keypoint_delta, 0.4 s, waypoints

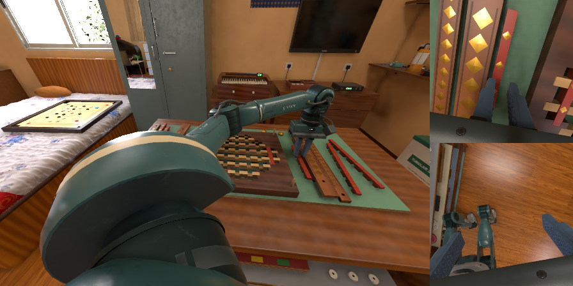R 427 89 -257, 0 100 0, 41 0 -91, 110. L 316 374 475, -1 100 -8, -100 0 10, 18. Base. Head 66 35. Camera 1230, 0 57 82, 100 0 0

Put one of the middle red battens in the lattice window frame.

R500500500 L500513499 B500500500
